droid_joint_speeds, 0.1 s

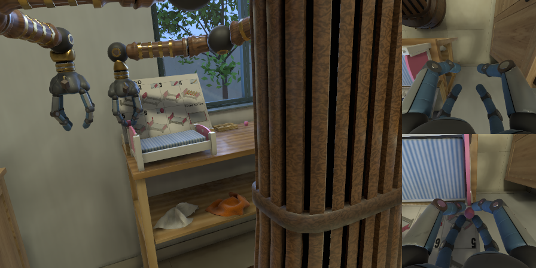R joints -26 75 -76 49 70 -90 30, 616 372 917, 0 0 -100, 73 68 0, 29, tips 0 -24 178, 24 -1 178, -1 25 178, -24 0 177. L joints 93 89 -99 117 85 -83 -22, 490 563 963, 0 0 -100, -69 73 0, 61, tips 0 40 178, 40 0 179, 0 -41 179, -40 0 178. Torso joints 344. Base. Camera -561 496 1144, 90 -34 -26, -38 -92 -8

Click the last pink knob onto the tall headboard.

[0.00, 0.00, 0.00, 0.00, 0.00, 0.00, 0.00, 0.78, 0.000, 0.000, 0.000, 0.000, 0.000, 0.000, 0.000, -0.023, 0.004, 0.009, 0.000, -0.002, 0.00, 0.00, 0.00, 0.00, 0.00, 0.00, 0.00, 0.69, 0.000, 0.000, 0.000, 0.000, 0.000, 0.000, 0.000, 0.000, 0.000, 0.000, 0.000, 0.000, 0.000, 0.000, 0.000, 0.00]
